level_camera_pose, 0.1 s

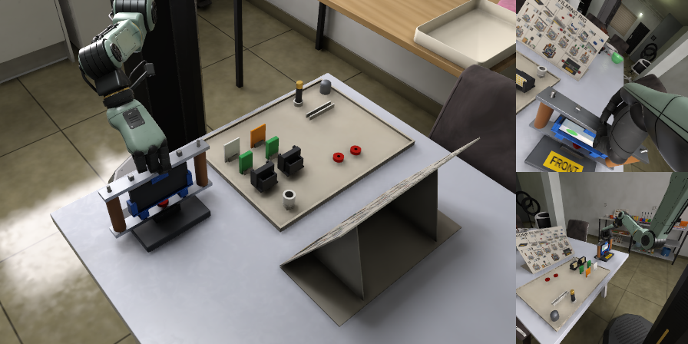R -223 845 840, 5 100 -4, 59 -6 -81, 0, tips 22 43 128, 25 67 131, 8 54 76, -14 51 68. Base. Camera 1778, 0 71 70, 100 -1 0
R444711460505600496559494419000t500500500i500500500m500500500r500500500 B500500500

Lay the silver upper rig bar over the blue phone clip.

R444711460505600496559494419002t500498500i500502500r500499500
